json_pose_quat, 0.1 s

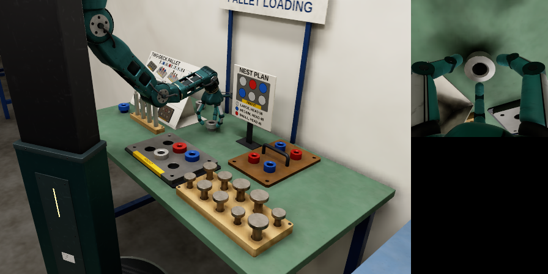R 584 -209 862, -1 0 -100, -100 0 1, 66, tips 0 -41 152, 36 21 152, -36 21 152. Base. Camera -803 -680 1511, 84 30 -45, 35 -94 1
{"arm": {"position": [0.584, -0.209, 0.862], "rotation": [0.001, 0.707, -0.707, -0.003], "gripper": 0.066, "thumb": [0.000, -0.041, 0.152], "index": [0.036, 0.021, 0.152], "middle": [-0.036, 0.021, 0.152]}, "base": [0.000, 0.000, 0.000]}

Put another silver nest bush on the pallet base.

{"arm": {"position": [0.584, -0.209, 0.854], "rotation": [0.000, 0.707, -0.707, -0.002], "index": [0.035, 0.021, 0.152]}}
